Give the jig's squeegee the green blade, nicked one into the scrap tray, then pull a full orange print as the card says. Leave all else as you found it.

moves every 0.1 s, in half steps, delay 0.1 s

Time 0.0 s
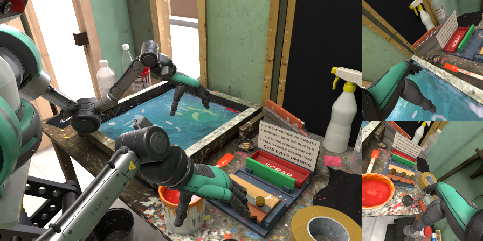C531 R510608342501600500595499533096t515488623i521606624m504606625r487607622l472604602e443569261 L503610450500600500406500467096t515512623i521394624m504394625r487393622l472396602e415614456

hold
R500492500 L500492500
R498476499501500498500e497500503 L498474499e498478493
R498458499e494490507 L498456499501500498500e493458488
R498444499e496474507 L498442499e492444485
R496444499e498468506 L498444499e496446486
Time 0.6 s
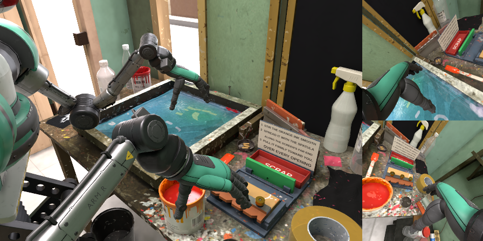C531 R510601342502600500595498532096t515488623i521606624m504606625r487607622l472604602e442568261 L503603450501600500406501467096t515512623i521394624m504394625r487393622l472396602e415609455

R499452502e498472506 L500454500e495448490
R501462502e498474508 L502464501e490452491
R502468501e496478507 L502470501e488456490
R500478500499500502500e493484508 L500480500e487462488
R500494500e496498507 L498496499499500502500e490482491
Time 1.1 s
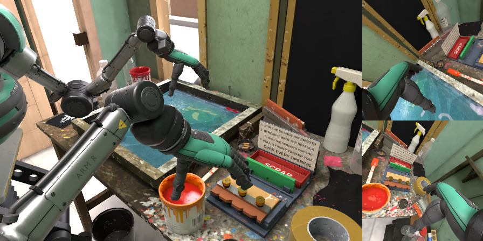C531 R510590342501600500595499532096t515488623i521606624m504606625r487607622l472604602e442560263 L503592450500600500406500467096t515512623i521394624m504394625r487393622l472396602e413596452

Le497498495
hold
hold
hold
B500500503
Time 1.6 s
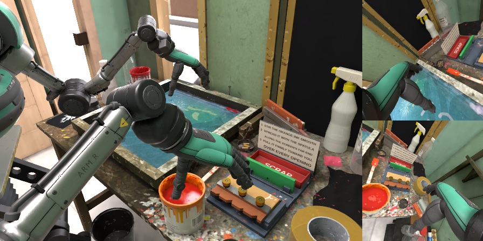C531 R510590342500600500595500532096t515488623i521606624m504606625r487607622l472604602e441560264 L503592450499600500406499467096t515512623i521394624m504394625r487393622l472396602e412594451

B498500514
B496501531
L499498502 B494501548
B492502560
B491502565
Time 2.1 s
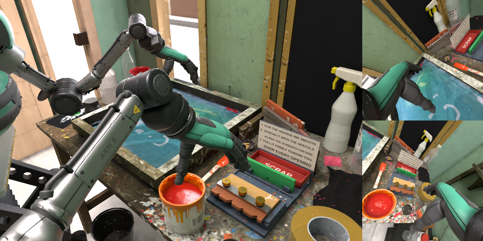C531 R511590355501600500591500542096t515488623i521606624m504606625r487607622l472604602e448560269 L493592462499600500410499457096t515512623i521394624m504394625r487393622l472396602e405594453

B492502563
B493501554
B495500540
B497500522
hold
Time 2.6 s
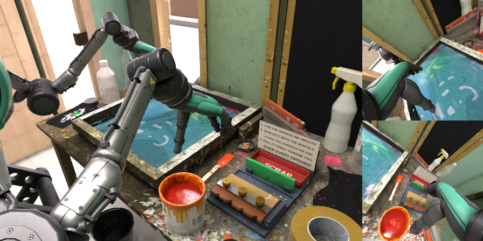C531 R508590379501600500581500558096t515488623i521606624m504606625r487607622l472604602e465560284 L470592480500600500419500441096t515512623i521394624m504394625r487393622l472396602e384594455

hold
hold
hold
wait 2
Ri499500500m500491500r500498500
Ri497500500m500470494r500475500l501490505
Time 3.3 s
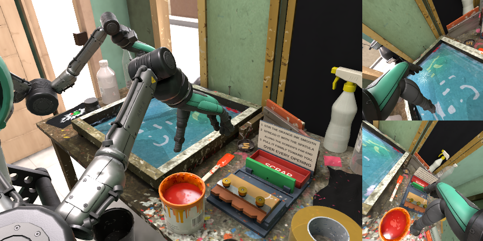C531 R508590380501600500581500559096t515488623i521606624m504606625r487607622l472604602e465560285 L470592481499600500420500441096t515512623i521394624m504394625r487393622l472396602e383594455

Ri495500500m501448474r501445484l504460505
Ri495500500m502450454r502442458l507438483
Rm502471458r502463446l506449456
Rr501488463l503477457
Rr501499486l500498475
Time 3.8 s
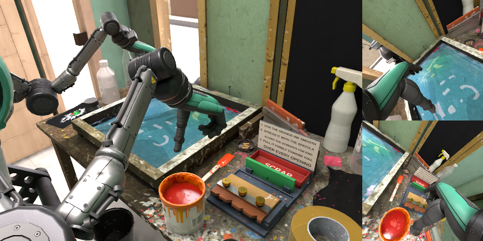C531 R508590380501600500581500559072t515488623i515605624m506545582r489541582l478541586e465560285 L470592481499600500420500441096t515512623i521394624m504394625r487393622l472396602e383594455

Rm500500498r500501497l500501494
Rm500500499r500500499l501500498
Rr500500499l501500498
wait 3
R502498501501506504500t500504501i500491502
R503498503503512511500t500509502i500485502
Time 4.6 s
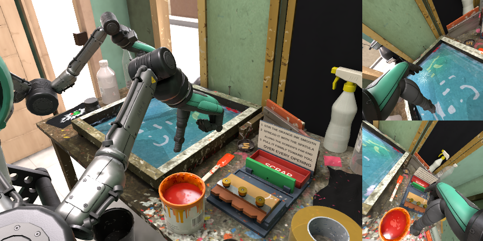C531 R508590380501600500581500559072t515488623i515605624m506544575r490540566l479539560e465560285 L470592481499600500420500441096t515512623i521394624m504394625r487393622l472396602e383594455

R507496506504522520500t500511501i500484501
R510494507505532526500t500513500i500489500
R516494511505542533500t500510500i500489500
R517498513504548537500t500511500i500488500
R516504515499552537500t500512500i500489500
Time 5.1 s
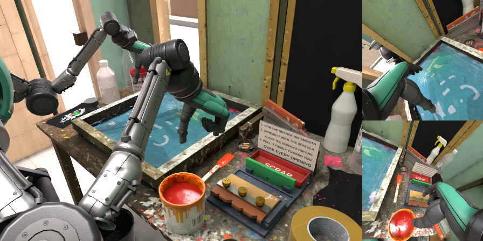C531 R510589381482598506591514538046t515504624i515585626m506544575r490540566l479539560e469566292 L470592481499600500420500441096t515512623i521394624m504394625r487393622l472396602e383594455

R516512515494556534500t500510500i500489500
R516522517488558528500t500510500i500494500e531502557
R516532517483558522500t500509500i500496500e533482545
R516542515480560513500t500504499i500493498l500501499e532474539
R517554513476560503500t502520495i503477493m500500497r500500497l500500498e527478541
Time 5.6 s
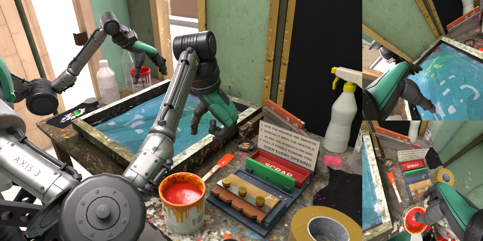C531 R514594386461591516590541489023t515519625i515571626m506543574r490540566l479539560e477568307 L470592481499600500420500441096t515512623i521394624m504394625r487393622l472396602e383594455

R519564512473560494500t500503500i500501500m499500500r500500499l500500499e524484545
R520570510471558485500t501511498i501494499m500500499r500500499l500500499e516502553
R520576510471554477500t499493502i498513503m500500502r500500502l500500501e504522557
R518574510473552471500r500500501
R517564507477544470500m500500501
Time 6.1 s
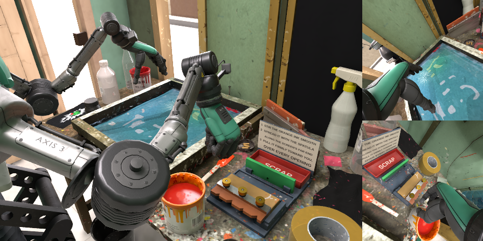C531 R519611388475596512572526436007t516531623i516562624m506543573r490540565l479539559e482567320 L470592481499600500420500441096t515512623i521394624m504394625r487393622l472396602e383594455

R513554504481536472500
R510540501486526477500
R506526502492516485500e498506522
R502512501496508493500
hold
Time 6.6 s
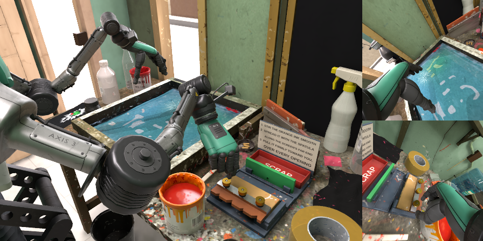C531 R524624389499600500553501415018t515524624i515570625m506543575r490540566l479539560e480573331 L470592481499600500420499441096t515512623i521394624m504394625r487393622l472396602e383594455

hold
hold
hold
Re507490498
Re516474496
Re520460496
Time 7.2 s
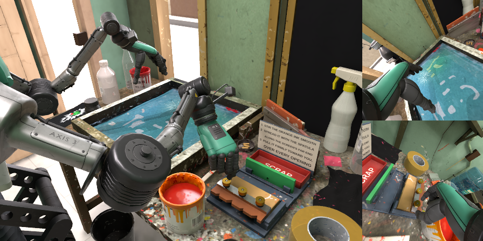C531 R524624389500600500552500414018t515524624i515570625m506543575r490540566l479539560e481572332 L470592481499600500420499441096t515512623i521394624m504394625r487393622l472396602e383594455

R500498500e521456498
Re521454500
Re518456501
Re516454503
Re515456506
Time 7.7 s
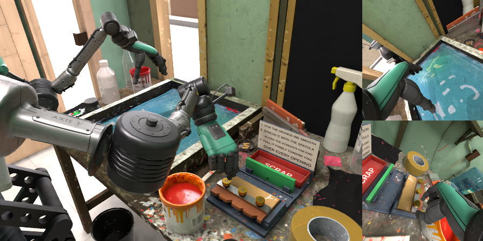C531 R524624389500600500552500414018t515524624i515570625m506543575r490540566l479539560e486561332 L470592481499600500420499441096t515512623i521394624m504394625r487393622l472396602e383594455

hold
hold
hold
R504506493
R507512490
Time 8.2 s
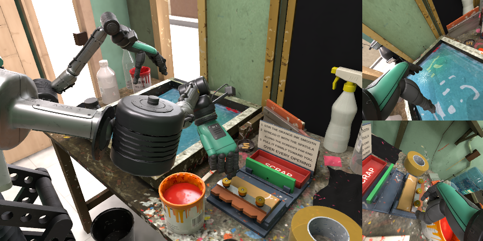C531 R524624389500600500552500415018t515524624i515570625m506543575r490540566l479539560e488555332 L470592481499600500420499441096t515512623i521394624m504394625r487393622l472396602e383594455

R507524490
R507530492e499504502
R503526497
R502514501
hold
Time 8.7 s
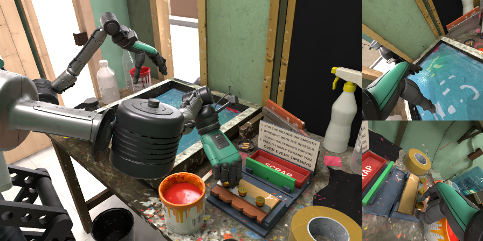C531 R526630387500600500552500415018t515524624i515570625m506543575r490540566l479539560e488557332 L470592481499600500420499441096t515512623i521394624m504394625r487393622l472396602e383594455

hold
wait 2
R500500500t500503500i500498500
Rt500506500i500496500
Ri500496500
Rt500505500i500496500
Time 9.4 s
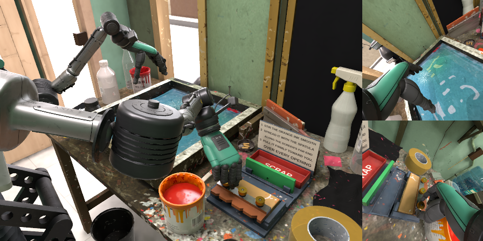C531 R526631387500600500552500415013t515528624i515568625m506543574r490540566l479539560e487557332 L470592481499600500420500441096t515512623i521394624m504394625r487393622l472396602e383594455

Ri500496500
Rt500501500i500499500
Rt501506498i501494498m500500498r500500499l500500499
Rt501513496i502488496m500500497r500500497l501500497
R500500500500492500500t501516495i502485495m500500497
R500498500501454498500t501515495m500500497r500500497l501501497
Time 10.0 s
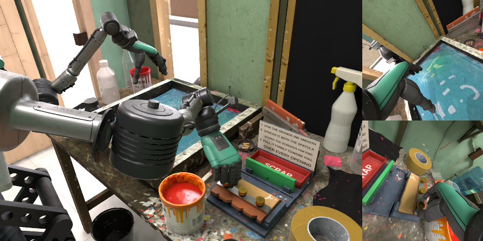C531 R526631387500600500552500415007t516532624i516563625m506544572r490540564l479539558e487557332 L470592481499600500420499441096t515512623i521394624m504394625r487393622l472396602e383594455

R501498498501414498500t501515495i502485495m500500497r500500497l501501497
R501498498500392500500m500500497e496468415
R501498498502386501500m500500497r500500497l500500498
R502498499502386499500m500500497l500500498
R502500499502386499500m500500497r500501497l500500498e477470414
